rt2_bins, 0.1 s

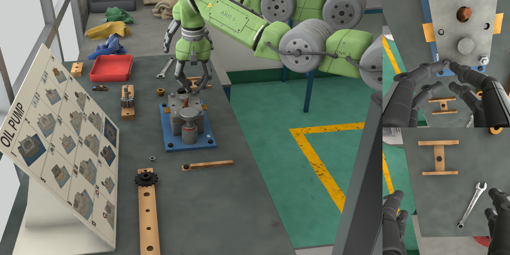R 444 -432 111, 0 0 -100, 100 1 0, 126, tips 18 -74 147, 18 74 146, -18 74 147, -18 -75 147. L 459 -179 91, -1 -10 -100, 99 -14 0, 8, tips 18 12 146, 18 -12 146, -18 -12 146, -18 12 146. Base. Camera 584 834 606, -10 -84 -54, -99 12 -2

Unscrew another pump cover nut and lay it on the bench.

0 128 128 128 128 128 128 0 128 128 128 128 128 128 128 128 128 128 128 128 126 129 128 128 128 87 251 128 126 128 128 129 128 128 130 128 128 126 128 128 128 128
